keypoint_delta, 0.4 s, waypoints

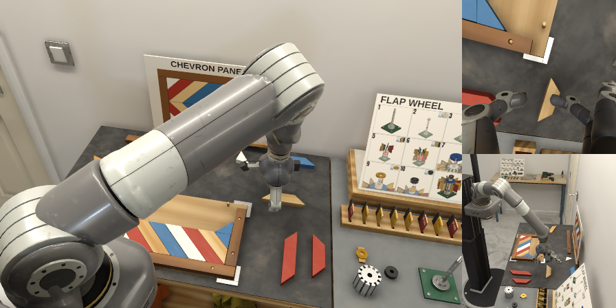R 146 878 750, 0 100 4, -1 -4 100, 39, tips 0 -33 158, 30 119 162, 0 30 160, -30 125 157. Base. Camera 1794, 2 69 73, 100 -3 0

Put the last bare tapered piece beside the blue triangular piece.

R545529533493501505514499503t500500500i500506494m500500500r500501500 B500500500
